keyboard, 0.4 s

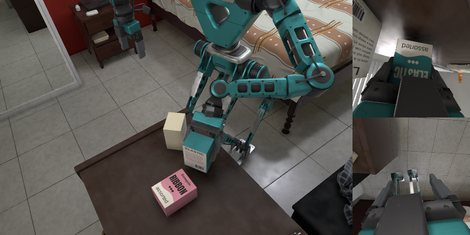R -221 538 868, 0 100 0, -72 0 69, 94. L 7 674 466, -36 64 -68, 89 1 -47, 84. Camera 749, -7 73 68, 100 10 0

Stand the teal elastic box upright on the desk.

L> f3 l1 x2
